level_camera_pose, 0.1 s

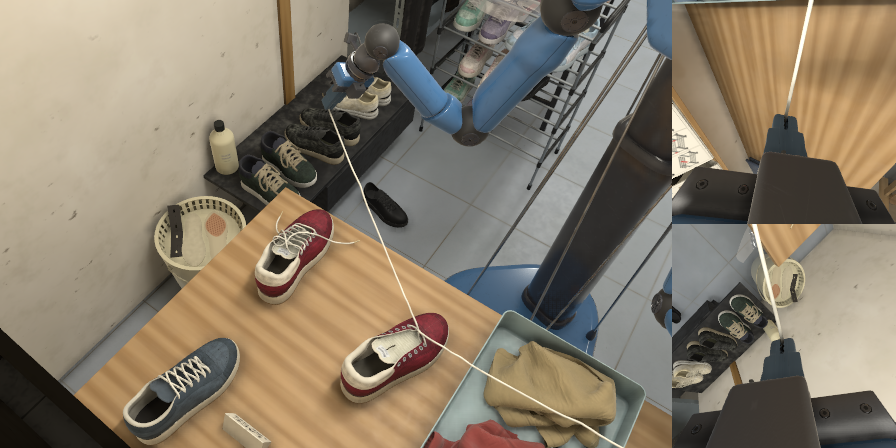R 1 969 1072, -50 86 10, -79 -41 -46, 3. L 617 967 192, -8 86 -51, 70 41 58, 3. Base. Camera 2039, 1 81 59, 100 -2 0
R500742518450586510421459454003 L654742298492586449570541558003 B500500500

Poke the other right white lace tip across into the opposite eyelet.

R499742518449586510422459453000 L656742297492586450570541559000
